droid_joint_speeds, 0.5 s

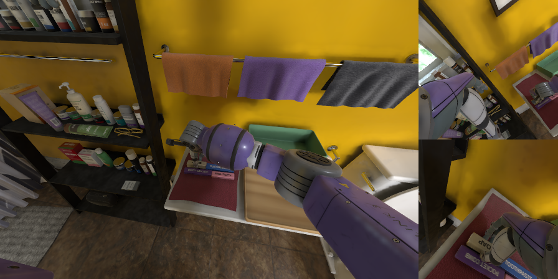R joints 92 -2 -85 69 42 -78 73, 526 124 33, -24 0 -97, 97 1 -24, 23, tips 15 27 124, 24 65 126, 6 66 125, -10 42 57. L joints 34 118 38 105 114 -87 30, 390 321 538, 0 0 -100, -100 0 0, 96, tips 15 12 123, 21 -106 124, 4 -106 125, -13 -107 122. Torso joints 411. Base. Head 9 45. Camera 174 13 534, 70 11 -70, 16 -99 0

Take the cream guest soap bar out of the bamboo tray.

[-0.01, 0.00, 0.00, 0.00, 0.00, 0.01, 0.00, 0.91, 0.000, 0.000, 0.000, 0.000, 0.000, 0.000, 0.000, 0.000, 0.000, 0.000, 0.004, -0.003, 0.00, 0.00, 0.00, 0.00, 0.00, 0.00, 0.00, 0.00, 0.000, 0.000, 0.000, 0.000, 0.000, 0.000, 0.000, 0.000, 0.000, 0.000, 0.000, 0.000, 0.000, 0.000, 0.000, 0.000, 0.00, 0.00]
